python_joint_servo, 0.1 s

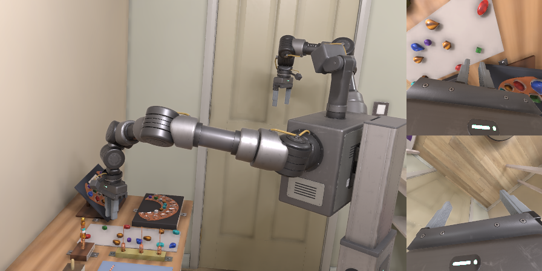R joints -24 147 28 87 -83 50 117, 479 -445 385, 0 0 -100, 0 100 0, 110. L joints 103 38 -128 65 -67 22 25, 609 454 51, 0 -1 -100, 100 -6 0, 21. Torso joints 691. Base. Camera -429 1326 670, 59 -77 -23, -78 -62 7
right.servo_j([-0.420, 2.558, 0.485, 1.511, -1.443, 0.875, 2.034])
right.gripper.move(0.110)
left.servo_j([1.802, 0.668, -2.234, 1.143, -1.161, 0.379, 0.436])
left.gripper.move(0.021)
torso.move(0.691)
base.move(0.000, 0.000, 0.000)

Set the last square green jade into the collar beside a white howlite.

right.servo_j([-0.418, 2.560, 0.482, 1.508, -1.446, 0.879, 2.028])
left.servo_j([1.750, 0.665, -2.212, 1.033, -1.171, 0.391, 0.283])
torso.move(0.689)
